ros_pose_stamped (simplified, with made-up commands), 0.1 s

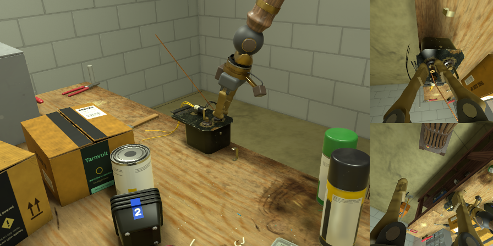R 363 21 379, 0 0 -100, 0 100 0, 100. L 563 301 106, 35 -6 -94, 16 99 0, 15. Camera 322 1119 468, 36 -83 -42, -93 -37 -6
right_pose: {position: {x: 0.3629, y: 0.0205, z: 0.3790}, orientation: {x: 0.000, y: -1.000, z: 0.002, w: 0.001}}
right_gripper: {position: 0.1000}
left_pose: {position: {x: 0.5634, y: 0.3005, z: 0.1058}, orientation: {x: 0.080, y: 0.980, z: -0.016, w: 0.179}}
left_gripper: {position: 0.0150}

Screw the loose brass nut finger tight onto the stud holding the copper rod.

right_pose: {position: {x: 0.3628, y: 0.0211, z: 0.3787}, orientation: {x: 0.000, y: -1.000, z: 0.001, w: 0.000}}
left_pose: {position: {x: 0.5635, y: 0.3026, z: 0.1068}, orientation: {x: 0.101, y: 0.979, z: -0.021, w: 0.178}}
left_gripper: {position: 0.0080}
